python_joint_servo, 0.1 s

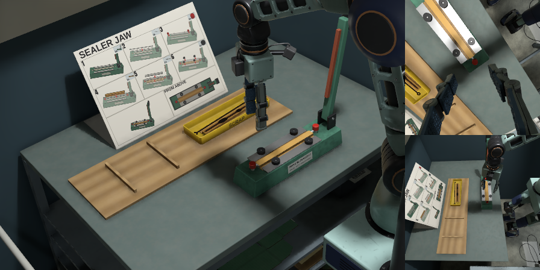R joints -41 9 -37 111 7 62 113, 431 53 226, 0 1 -100, -93 37 0, 61. Torso joints 374. Base. Camera -523 875 1151, 65 -45 -61, -61 -79 -8
arm.servo_j([-0.723, 0.160, -0.653, 1.934, 0.115, 1.084, 1.968])
arm.gripper.move(0.061)
torso.move(0.374)
base.move(0.000, 0.000, 0.000)

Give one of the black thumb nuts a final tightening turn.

arm.servo_j([-0.693, 0.169, -0.639, 1.995, 0.124, 1.016, 1.818])
arm.gripper.move(0.036)
